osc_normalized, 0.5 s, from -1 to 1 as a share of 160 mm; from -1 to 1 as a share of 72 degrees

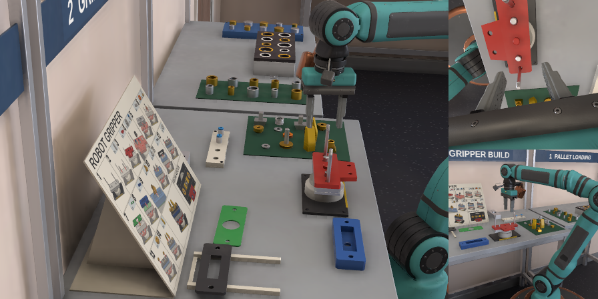R 358 71 168, 0 1 -100, 100 -4 0, 56. Camera 729 1506 798, -9 -90 -43, -100 9 3

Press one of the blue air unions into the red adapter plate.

[0.505, -0.540, -0.054, -0.001, 0.000, 0.194, 0.48]
